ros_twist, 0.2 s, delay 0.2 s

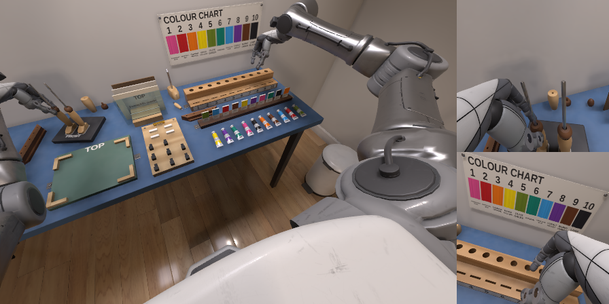R 740 -484 165, 6 34 -94, 99 -14 1, 19, tips 14 26 134, 16 76 136, 6 47 80, -11 44 71. L 858 307 120, 6 -38 -92, -99 -11 -2, 9, tips 16 -33 134, 17 -68 135, 7 -47 72, -11 -45 64. Base. Head -27 52. Camera 123 -36 508, 54 -28 -79, -45 -89 0

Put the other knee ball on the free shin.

right_twist: {linear: {x: 0.000, y: 0.000, z: 0.000}, angular: {x: 0.00, y: 0.00, z: 0.00}}
right_gripper: {position: 0.019}
right_thumb: {thumb_x: 0.000, thumb_y: 0.000, thumb_z: 0.000}
right_index: {index_x: 0.000, index_y: 0.000, index_z: 0.000}
right_middle: {middle_x: 0.000, middle_y: 0.000, middle_z: 0.000}
right_ring: {ring_x: 0.000, ring_y: 0.000, ring_z: 0.000}
left_twist: {linear: {x: -0.002, y: 0.012, z: 0.018}, angular: {x: 0.00, y: 0.00, z: 0.00}}
left_gripper: {position: 0.011}
left_thumb: {thumb_x: 0.000, thumb_y: 0.000, thumb_z: 0.000}
left_index: {index_x: 0.000, index_y: 0.000, index_z: 0.000}
left_middle: {middle_x: 0.000, middle_y: 0.000, middle_z: 0.000}
left_ring: {ring_x: 0.000, ring_y: 0.000, ring_z: 0.000}
cmd_vel: {linear: {x: 0.000, y: 0.000}, angular: {z: 0.00}}
head: {pan: 0.00, tilt: 0.00}
